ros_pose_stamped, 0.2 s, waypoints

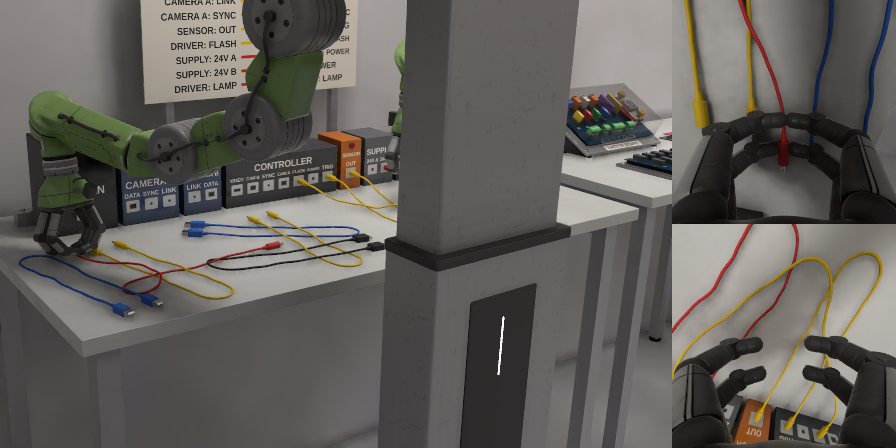R 439 -350 75, 0 0 -100, -42 91 0, 40, tips 18 -28 131, 18 28 130, -18 28 131, -18 -28 131. L 513 384 3, -17 -3 -98, -22 97 1, 0, tips 19 8 130, 18 -5 130, -18 -12 131, -18 12 131. Base. Camera -963 904 551, 76 -57 -30, -60 -80 2
right_pose: {position: {x: 0.4389, y: -0.3501, z: 0.0747}, orientation: {x: -0.213, y: 0.977, z: 0.001, w: 0.003}}
right_gripper: {position: 0.0404}
right_thumb: {thumb_x: 0.0181, thumb_y: -0.0282, thumb_z: 0.1312}
right_index: {index_x: 0.0184, index_y: 0.0282, index_z: 0.1304}
right_middle: {middle_x: -0.0184, middle_y: 0.0279, middle_z: 0.1308}
right_ring: {ring_x: -0.0184, ring_y: -0.0278, ring_z: 0.1309}
left_pose: {position: {x: 0.5131, y: 0.3840, z: 0.0031}, orientation: {x: 0.113, y: -0.990, z: 0.006, w: 0.087}}
left_gripper: {position: 0.0000}
left_thumb: {thumb_x: 0.0186, thumb_y: 0.0082, thumb_z: 0.1300}
left_index: {index_x: 0.0184, index_y: -0.0049, index_z: 0.1302}
left_middle: {middle_x: -0.0184, middle_y: -0.0120, middle_z: 0.1307}
left_ring: {ring_x: -0.0184, ring_y: 0.0124, ring_z: 0.1309}
base: {forward: 0.0000, left: 0.0000, turn_left: 0.000}

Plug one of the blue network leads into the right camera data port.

right_pose: {position: {x: 0.4390, y: -0.3500, z: 0.0747}, orientation: {x: -0.213, y: 0.977, z: 0.002, w: 0.003}}
right_gripper: {position: 0.0408}
right_thumb: {thumb_x: 0.0181, thumb_y: -0.0282, thumb_z: 0.1310}
right_index: {index_x: 0.0184, index_y: 0.0283, index_z: 0.1303}
right_middle: {middle_x: -0.0184, middle_y: 0.0282, middle_z: 0.1310}
right_ring: {ring_x: -0.0184, ring_y: -0.0279, ring_z: 0.1308}
left_pose: {position: {x: 0.5132, y: 0.3840, z: 0.0030}, orientation: {x: 0.113, y: -0.990, z: 0.006, w: 0.087}}
left_gripper: {position: 0.0025}
left_thumb: {thumb_x: 0.0186, thumb_y: 0.0137, thumb_z: 0.1300}
left_index: {index_x: 0.0184, index_y: -0.0104, index_z: 0.1302}
left_middle: {middle_x: -0.0184, middle_y: -0.0135, middle_z: 0.1292}
left_ring: {ring_x: -0.0184, ring_y: 0.0139, ring_z: 0.1294}
base: {forward: 0.0000, left: -0.0001, turn_left: 0.000}
